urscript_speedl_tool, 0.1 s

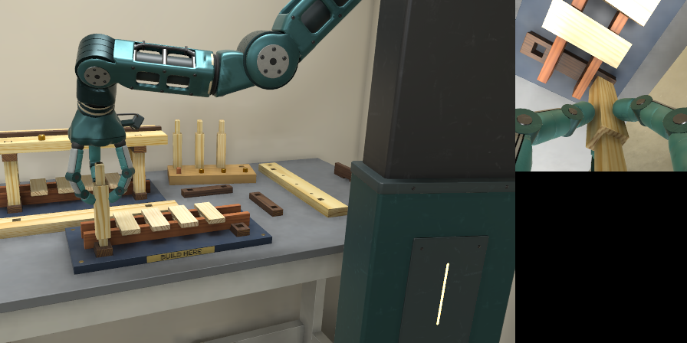R -265 299 823, 3 100 -5, 43 -6 -90, 21, tips 0 -15 151, 18 10 151, -17 10 151. Base. Camera 425, 1 28 96, 100 -5 0

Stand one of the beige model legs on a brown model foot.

speedl(in_tool([0.000, -0.002, 0.024, 0.00, 0.00, 0.00]), a=5)
rq_move(246)
set_thumb([0.000, 0.000, 0.000])
set_index([0.000, 0.000, 0.000])
set_middle([0.000, 0.000, 0.000])
set_base([0.000, 0.000, 0.00])
